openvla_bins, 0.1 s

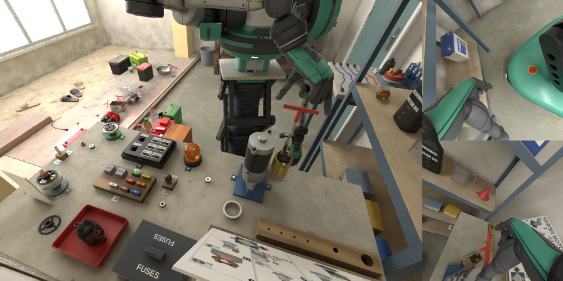R 225 -92 481, 0 73 69, 81 40 -42, 72, tips 15 -12 123, 15 106 124, 6 44 75, -10 40 66, -22 39 60. L 497 101 1281, -3 30 95, -5 -95 30, 96, tips 15 12 123, 21 -106 124, 4 -106 125, -13 -107 122, -28 -104 102. Base. Camera 1447, 1 -72 -70

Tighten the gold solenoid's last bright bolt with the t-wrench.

128 129 129 128 121 121 191 128 128 128 128 128 128 128 128 128 128 128 128 128 128 128 128 128 128 128 128 128 255 128 128 128 128 128 128 128 128 128 128 128 128 128 128 128 128 128 128
